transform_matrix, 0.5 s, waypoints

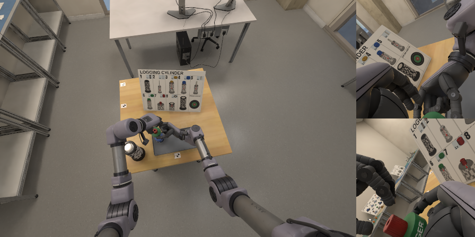R 498 58 1022, -12 99 -6, 98 12 -13, 33, tips 15 13 124, 23 79 126, 5 44 67, -11 40 60, -27 37 54. L 498 57 1089, 0 0 -100, -62 79 -1, 36, tips 15 -21 124, 23 -72 125, 5 -72 126, -11 -40 66, -27 -38 60. Base. Head -11 66. Camera 218 -12 1802, 40 -8 -91, -20 -98 0
right matrix: 0.124 0.984 -0.124 0.498 0.075 0.116 0.990 0.058 0.989 -0.132 -0.060 1.022; gripper: 0.033; thumb: 0.015 0.013 0.124; index: 0.023 0.079 0.126; middle: 0.005 0.044 0.067; ring: -0.011 0.040 0.060; little: -0.027 0.037 0.054
left matrix: -0.786 -0.618 0.004 0.498 -0.618 0.786 -0.004 0.057 -0.001 -0.005 -1.000 1.089; gripper: 0.036; thumb: 0.015 -0.021 0.124; index: 0.023 -0.072 0.125; middle: 0.005 -0.072 0.126; ring: -0.011 -0.040 0.066; little: -0.027 -0.038 0.060
base: 0.000 0.000 0.000
head: -0.198 1.149

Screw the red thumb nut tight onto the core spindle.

right matrix: 0.126 0.984 -0.124 0.496 0.084 0.114 0.990 0.057 0.988 -0.135 -0.068 1.016; gripper: 0.018; thumb: 0.017 0.038 0.119; index: 0.021 0.057 0.121; middle: 0.005 0.045 0.063; ring: -0.011 0.041 0.057; little: -0.027 0.038 0.052
left middle: 0.005 -0.072 0.125; ring: -0.011 -0.041 0.066
